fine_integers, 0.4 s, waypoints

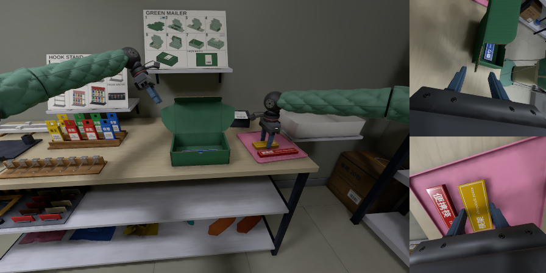R 834 -368 28, 0 0 -100, 100 9 0, 51. L 916 144 228, -25 -50 -83, -96 1 28, 50. Base. Head -5 29. Camera 154 -9 457, 87 -7 -49, -8 -100 0
83406,-36825,2818,21141,23211,33,5110,91640,14429,22816,18733,-17540,2291,5003,0,0,0,-812,4996

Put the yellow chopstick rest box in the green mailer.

80904,-32739,11738,21500,22885,79,4874,91574,14450,22872,18718,-17531,2308,5002,-4,-2,-2,-815,4992
